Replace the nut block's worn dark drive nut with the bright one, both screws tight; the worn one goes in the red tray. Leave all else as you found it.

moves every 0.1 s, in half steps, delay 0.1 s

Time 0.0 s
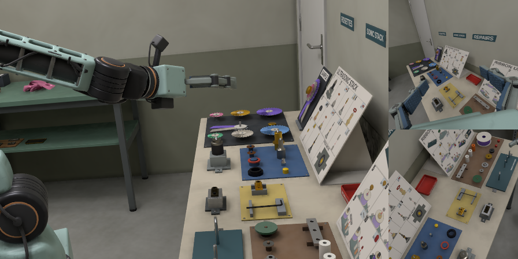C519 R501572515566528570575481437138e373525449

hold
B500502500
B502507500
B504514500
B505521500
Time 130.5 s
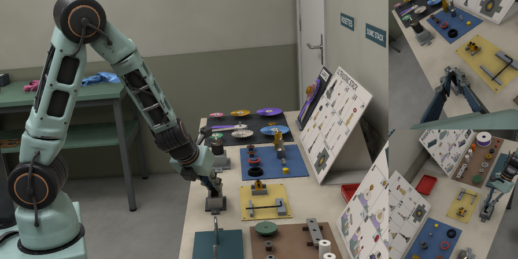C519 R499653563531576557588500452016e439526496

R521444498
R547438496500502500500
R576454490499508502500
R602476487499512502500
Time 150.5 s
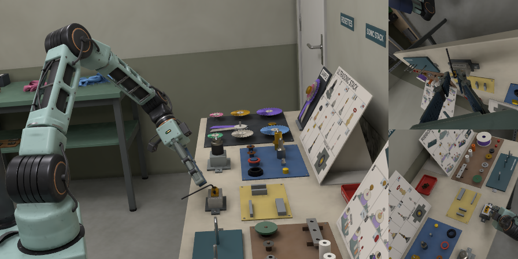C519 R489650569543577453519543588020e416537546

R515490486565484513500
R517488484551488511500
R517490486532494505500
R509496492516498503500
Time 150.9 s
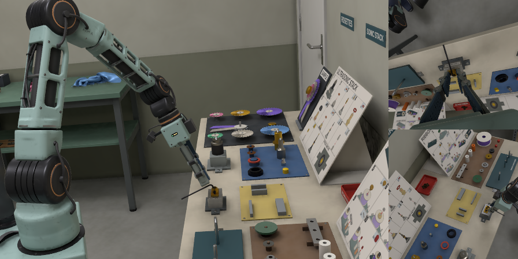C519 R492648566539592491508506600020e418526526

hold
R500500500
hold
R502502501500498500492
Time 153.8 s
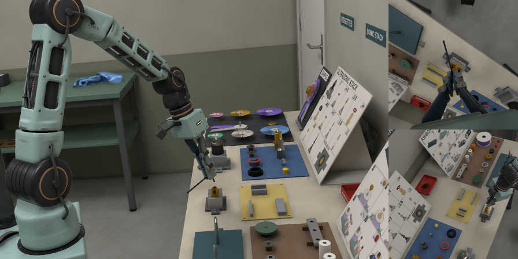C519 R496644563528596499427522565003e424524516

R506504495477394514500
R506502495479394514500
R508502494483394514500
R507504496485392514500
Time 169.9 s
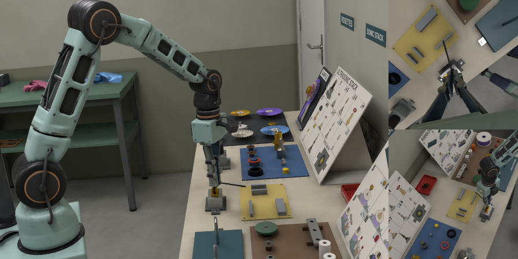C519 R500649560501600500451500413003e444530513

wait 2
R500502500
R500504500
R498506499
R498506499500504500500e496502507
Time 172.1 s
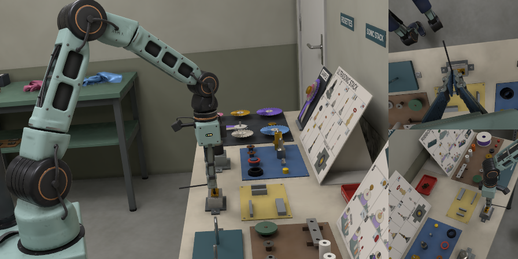C519 R498650561500600500502500600003e434531526

R501500502498610499500
R503500503498612499500
R504500501498610499500
R504500501501610498500e482508530
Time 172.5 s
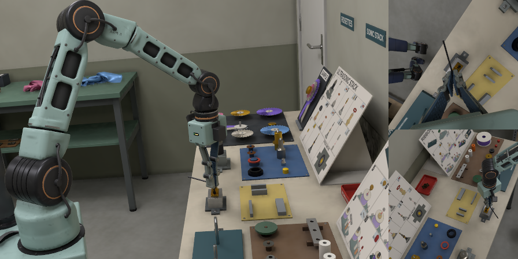C519 R498650561500600500575500567003e432532531

R504500499499610498500
R504500499498610499500
R504500499498610499500
R502500499498608499500
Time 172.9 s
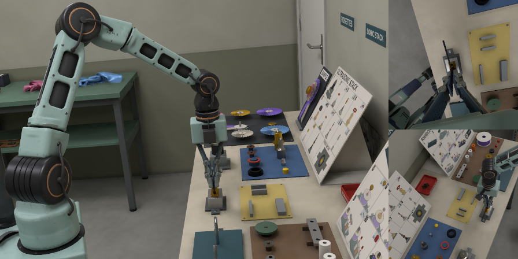C519 R499650562500600501599500489003e428534537

R503500497498608499500
R503500497500606500500
R501500496500586500500
R501500498498564499500
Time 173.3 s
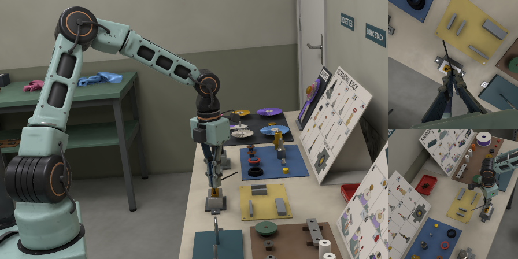C519 R500650561501600501561501420003e425537543

R500500500498534499500
hold
hold
R500496500500494500500
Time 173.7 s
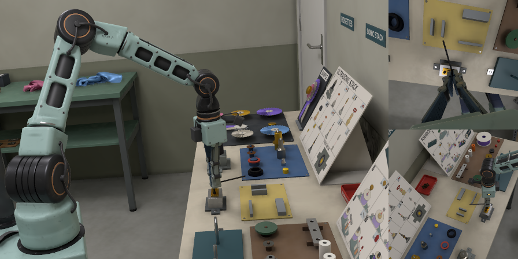C519 R500650561501600501534500406003e424539546

R500490500500482500500
R498488501500452500500
R498492501500422500500
R497500503500400500500
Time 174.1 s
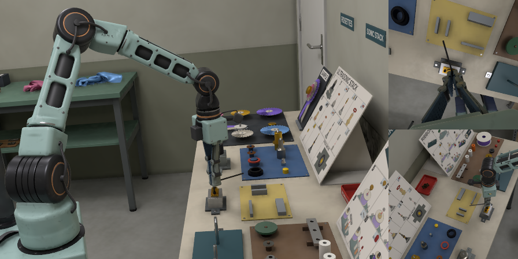C519 R500648561501600501550500413003e424537544

R497500503499386502500
R496498501500384500500
R496500501502384501500
R496500499502382501500e512490474
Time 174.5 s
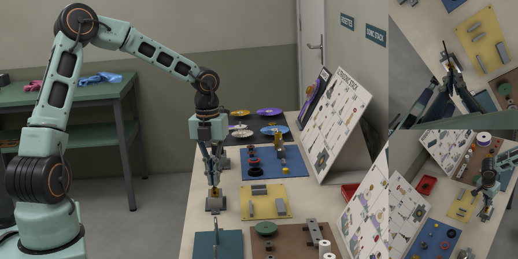C519 R499648562501600500597499476003e427534537

R496500499500382500500
R494500498500382500500
R497500497500380500500
R497500495500380500500
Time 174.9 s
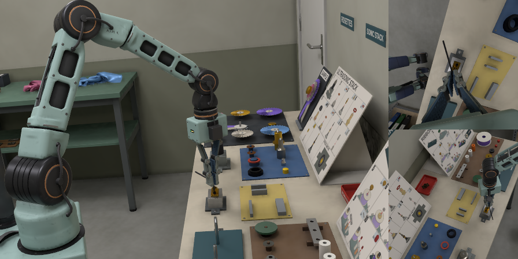C519 R498648561501600500580499560003e430532531

R497500495499380502500
R499500496500382500500
R501500496500382500500
R501500496500382500500
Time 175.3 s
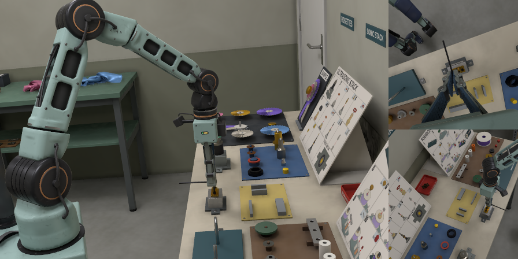C519 R498648560501600500502500600003e433530525

R503500497500384500500
R503500497500384500500
R503500497499382502500
R505500497499382502500
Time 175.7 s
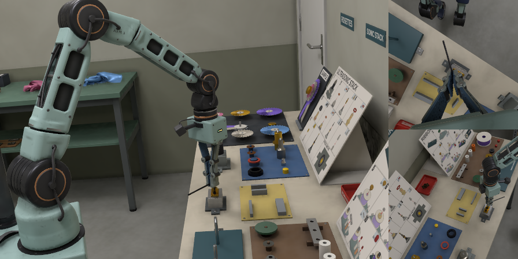C519 R498648560501600500424501565003e436529521

R504500499500382500500e510500486
R504500501500380500500
R504500501500380500500
R506500502500382500500
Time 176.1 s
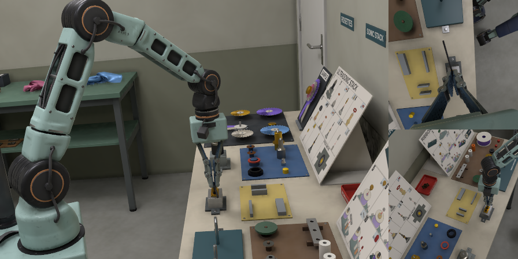C519 R499648559501600500404501470003e440530516

R503500503502384501500
R501500504502382501500
R501500504500382500500
R501500504500382500500
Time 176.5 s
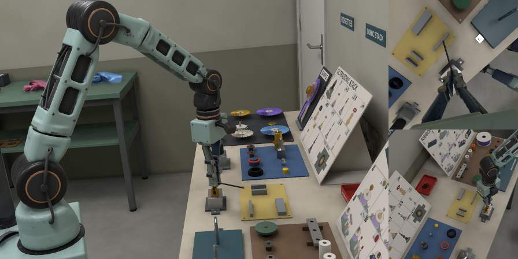C519 R500649560501600501452501412003e443530513

R501500504500384500500e512504487
R501500504502408501500
R499502504500436500500
R500502500500466500500
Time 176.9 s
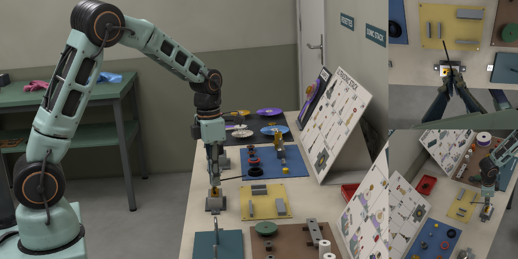C519 R500649561500600501531500405003e446531510

hold
R500500500500498500500
hold
hold
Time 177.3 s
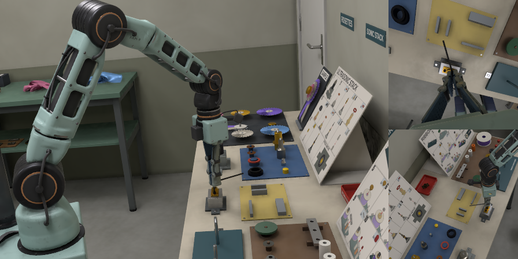C519 R500649561500600500545500411003e447531509

R498502499
hold
R500504500
R502506501500504500500
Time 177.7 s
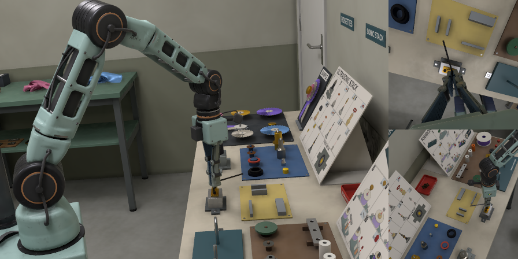C519 R500649561500600500545500411003e447531509

R502506501500526500500
R501506498500554500500
R499502496500584500500
R499502496500604500500
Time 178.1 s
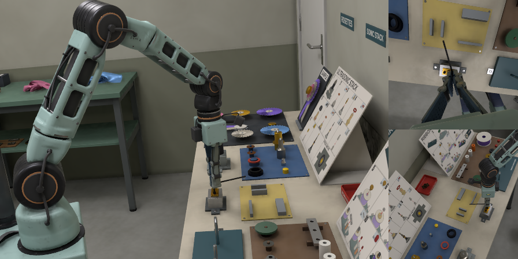C519 R500650561500600500526500404003e446531511

R499502496500610500500
R499502496500614500500
R497502497498612499500
R497502497498612499500
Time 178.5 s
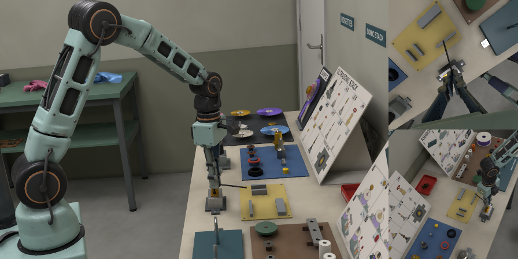C519 R500650560501600501448501415003e443530514

R496500499500612500500
R496500499500612500500e485500523
R496500499499614502500
R498500501500612500500
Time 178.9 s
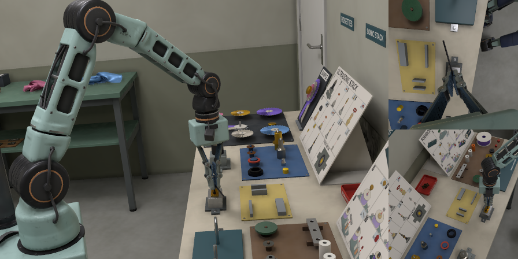C519 R499650559501600500401501483003e439530518

R498500501500612500500
R498500501500612500500
R498500501500612500500
R499500504500612500500
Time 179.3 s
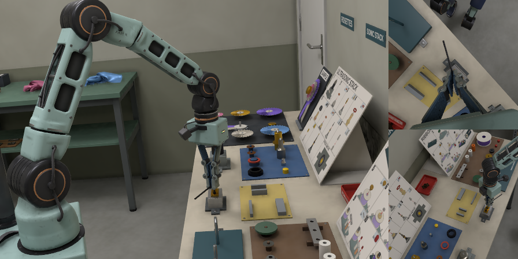C519 R498650560500600500422500563003e437530522

R499500504500612500500e484504526
R499500504500614500500
R501500504498614499500
R501500502498612499500
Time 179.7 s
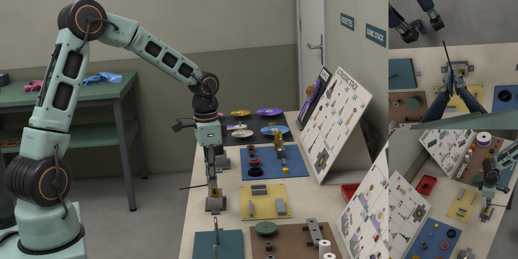C519 R498650561500600500507500600003e433531528

R501500502501614498500
R503500503501614498500
R504500501498614499500
R504500501498614499500
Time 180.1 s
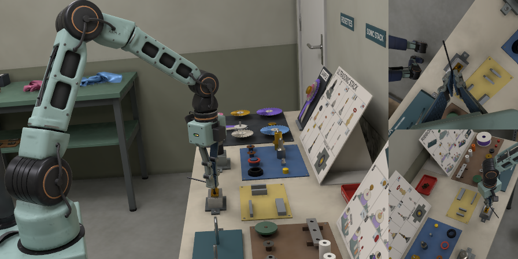C519 R498650561500600501572499569003e431532532

R504500499498614499500e482512532
R504500499500614500500
R504500499498612499500
R503500497498614499500
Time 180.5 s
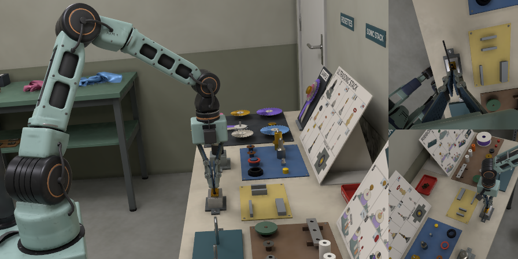C519 R499650562500600501600500491003e428535538

R503500497498614499500
R503500497498608499500
R501500498498586499500e483520535
R501500498498564499500
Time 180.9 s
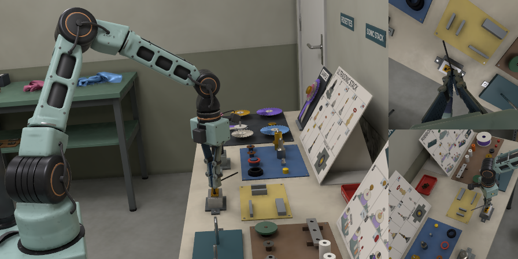C519 R500650561501600501552501415003e424539546

R501500498498534499500
hold
hold
R500494500500494500500
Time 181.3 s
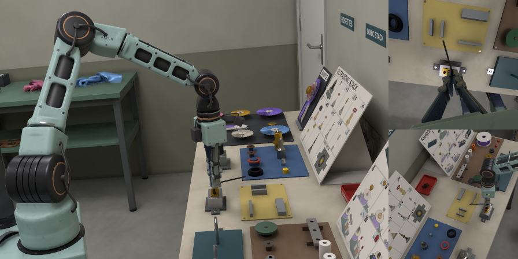C519 R500650561501600501533500405003e423540548

R500490500500482500500
R498490501500452500500
R497494503500422500500
R498498501500400500500
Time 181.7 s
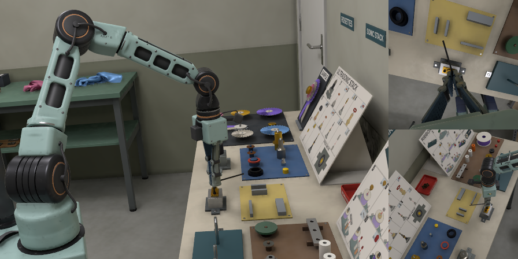C519 R500648561501600501549500413003e423539546

R498500501502388501500
R498500501502386501500
R496500501500382500500
R496500501500382500500
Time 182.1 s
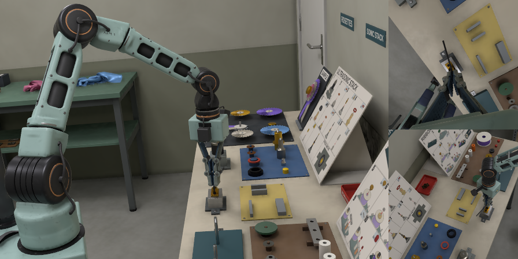C519 R499648561501600501597500475003e427534538

R494500498500382500500
R497498497500384500500
R497500497500382500500
R497500497499382502500
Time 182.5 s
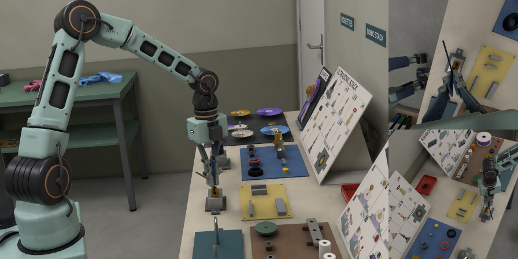C519 R498648561501600500581499559003e430532532

R497500495499382502500e510496480
R499500496500380500500
R499500496500382500500
R501500496500382500500
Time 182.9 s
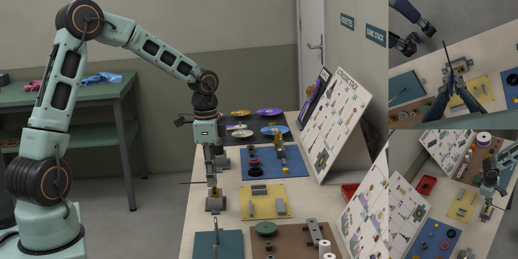C519 R498649560501600500505500600003e432531527

R503500497500382500500
R503500497500380500500
R503500497499380502500
R504500499499382502500
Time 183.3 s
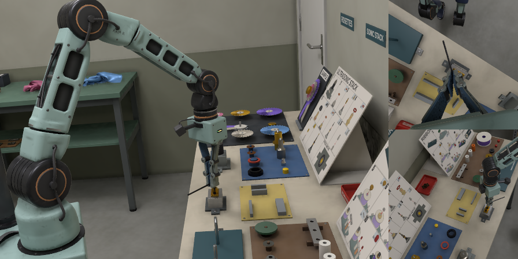C519 R498649559501600500418501557003e436530521

R504500499500384500500
R504500499502384501500
R504498501502382501500e512500487
R503500503500384500500
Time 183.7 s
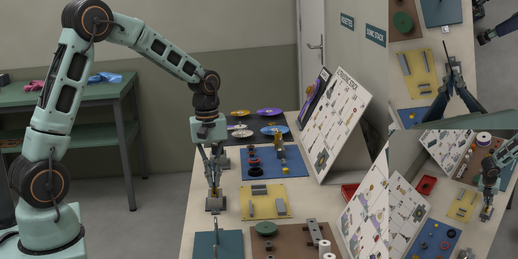C519 R499649559501600500401501483003e439530517

R503500503501384498500
R503500503500382500500
R501500502500380500500
R501500504500382500500
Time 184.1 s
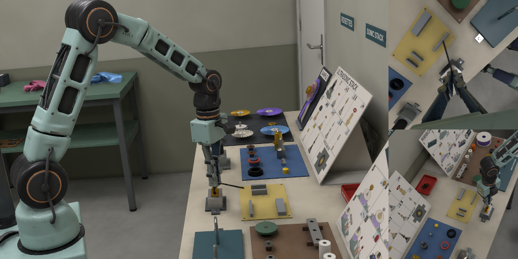C519 R500649560501600500451501413003e442530514

R501500504500388500500
R501502504500408500500
R499504504502434501500
R499502502502466501500
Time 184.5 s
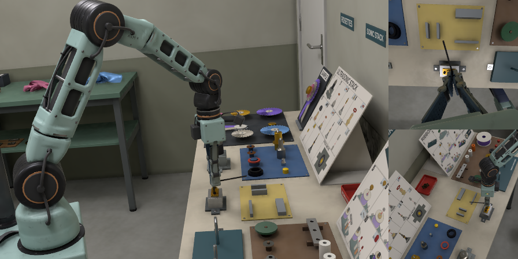C519 R500649561501600500529500404003e446531511

hold
hold
R500500500500500500500
R501502498
R500506500
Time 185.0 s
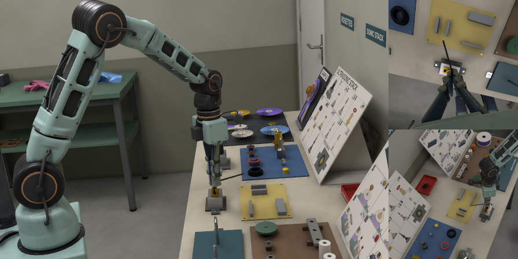C519 R500649561500600501544501410003e446531510

R500508500500504500500
R500506500498526499500
R501502498500554500500
R499500496500584500500
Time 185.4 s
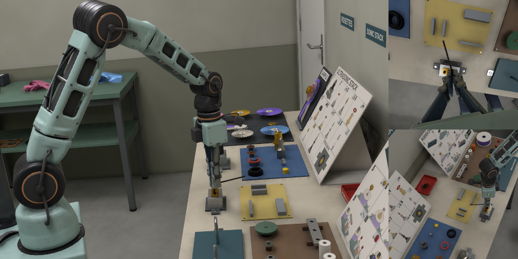C519 R500650561500600500531500405003e447531510

R499500496500602500500e481496521
R499500496498612499500
R497500497498614499500
R497500497498614499500
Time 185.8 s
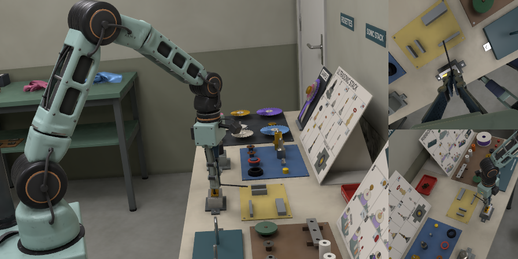C519 R500650560501600500447501415003e442530515

R497500497500614500500
R497500497500612500500
R496500499500614500500
R496500499499614502500
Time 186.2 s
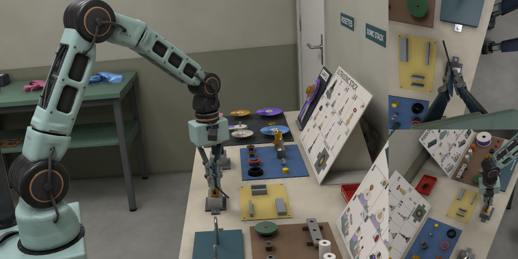C519 R499650559501600500404501473003e440530518

R496500501500616500500
R498500501500614500500
R498500501500614500500e482502524
R498500501500612500500
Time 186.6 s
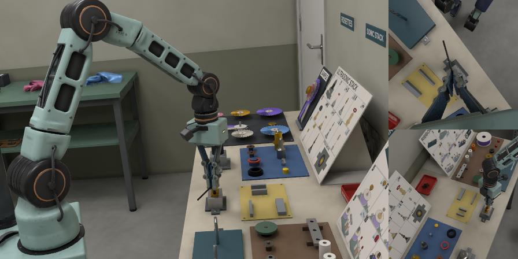C519 R498650560500600500424500564003e436530523

R499500504500614500500
R499500504500612500500
R499500504500614500500
R501500504498614499500
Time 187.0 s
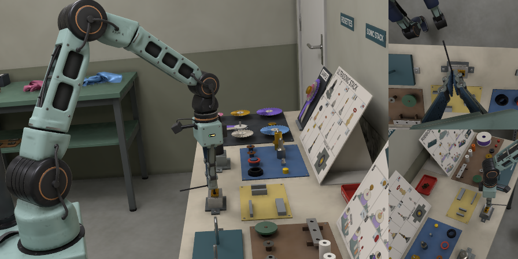C519 R498650560500600500499500600003e433531527

R501500502498612499500
R501500502501612498500
R504500501501614498500e481508530
R504500501498612499500
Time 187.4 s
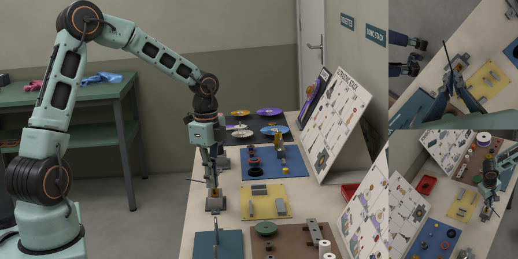C519 R498650561500600501567499575003e431532531

R504500501498614499500
R504500499498614499500
R504500499498612499500
R504500499498614499500
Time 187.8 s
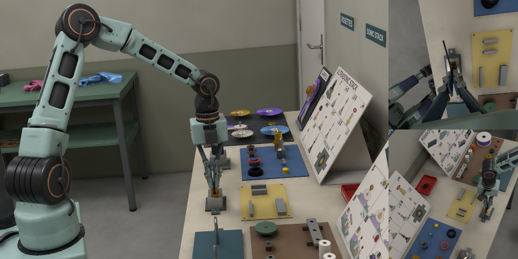C519 R499650562500600501599500487003e427535539

R503500497498612499500
R503500497498612499500
R503500497498608499500e480522538
R501500496498590499500
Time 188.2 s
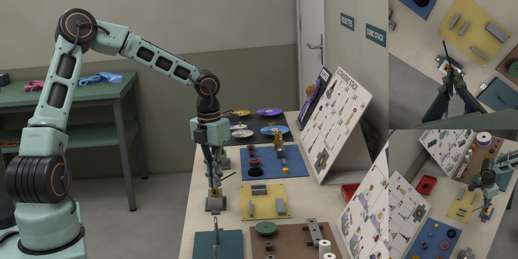C519 R500650561501600501557501418003e424539546

R501500498498564499500
R501500498498534499500
hold
hold
